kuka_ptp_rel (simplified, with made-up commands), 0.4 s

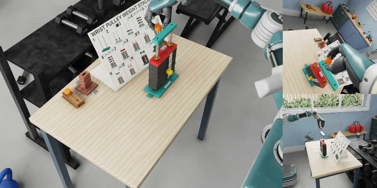R joints 93 63 -80 59 105 -70 -35, 632 -440 373, 0 0 -100, 87 49 1, 21, tips 14 29 124, 24 65 125, 5 65 124, -10 42 56, -22 42 51. Torso joints 734. Base. Camera 122 433 1108, 37 -55 -75, -83 -56 0

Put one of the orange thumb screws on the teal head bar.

PTP_REL {A1 -1.69, A2 0.19, A3 0.37, A4 -0.55, A5 0.84, A6 0.83, A7 -1.59}
GRIP(6.4)
SET_thumb({thumb_x 1.2, thumb_y -1.0, thumb_z 1.0})
